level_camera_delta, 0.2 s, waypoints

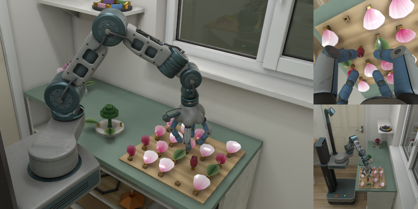R 149 631 930, 11 99 7, 23 -9 97, 53, tips 0 -36 157, 36 0 158, 0 36 158, -36 0 157. Base. Camera 771, 2 47 88, 100 -4 0

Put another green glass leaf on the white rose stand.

R548510476501469499499i500500500m500500500r500500500 B500500500
